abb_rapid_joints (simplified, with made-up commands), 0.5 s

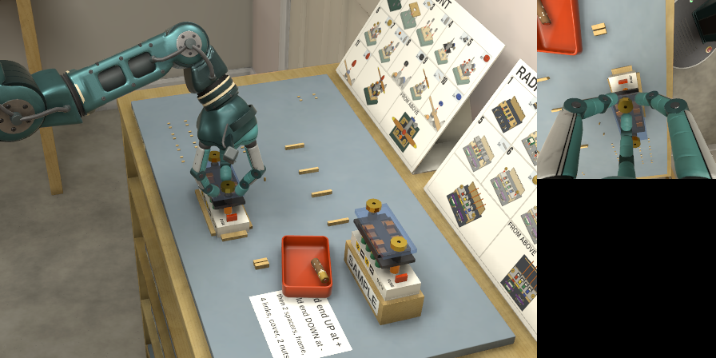R joints 15 20 82 -31 -78 -127, 504 -171 940, -1 1 -100, -38 93 1, 30, tips 0 -24 153, 20 12 152, -20 12 152. Torso joints 824. Base. Camera -174 -954 1737, 56 57 -61, 72 -69 2
MoveAbsJ [15.0,20.1,82.1,-31.3,-78.0,-127.4], v10, fine, tool0;
g_MoveTo 30.3;
Set_thumb [0.0,-23.6,152.5];
Set_index [20.4,11.8,152.2];
Set_middle [-20.1,11.6,152.1];
Set_torso [824.1];
Set_base [0.0,0.0,0.0];

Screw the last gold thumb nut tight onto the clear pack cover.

MoveAbsJ [20.4,15.6,88.8,-6.9,-65.1,-169.7], v200, fine, tool0;
g_MoveTo 31.7;
Set_thumb [0.0,-24.4,152.6];
Set_index [20.4,12.2,152.5];
Set_middle [-21.0,12.0,152.5];
